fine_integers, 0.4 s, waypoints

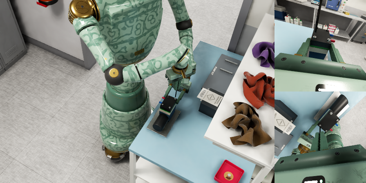R 431 18 207, 0 1 -100, -15 -99 -1, 3. L 414 14 100, 45 -88 -19, -89 -45 -1, 56. Base. Camera 1084 -664 1296, -52 36 -77, 56 83 1
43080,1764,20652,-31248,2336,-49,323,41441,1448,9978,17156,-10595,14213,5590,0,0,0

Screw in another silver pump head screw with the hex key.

43177,1458,20610,-28902,-12264,-66,0,41444,1440,9986,17172,-10573,14230,4537,-4,-1,-1
